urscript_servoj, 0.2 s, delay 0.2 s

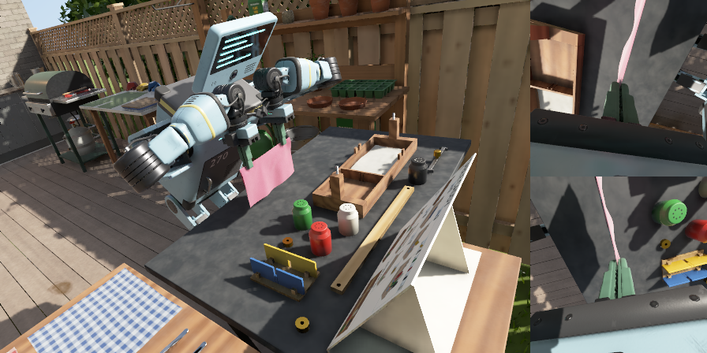R joints 141 42 -75 129 112 -102 0, 371 -153 1002, 10 0 -100, 100 1 10, 2. L joints 141 17 -77 114 109 -100 11, 373 21 1004, 8 1 -100, -100 -1 -8, 2. Torso joints 312. Base. Camera 1026 -779 1425, -61 64 -47, 77 61 -17
servoj([2.4582, 0.7293, -1.3152, 2.2473, 1.9492, -1.7759, 0.0015]) # right
rq_move(251) # right
servoj([2.4591, 0.2905, -1.3419, 1.9927, 1.8991, -1.7511, 0.1971]) # left
rq_move(251) # left
set_torso([0.312])
set_base([0.000, 0.000, 0.0000])

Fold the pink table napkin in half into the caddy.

rq_move(255) # right
rq_move(255) # left
set_base([0.000, 0.067, 0.0013])
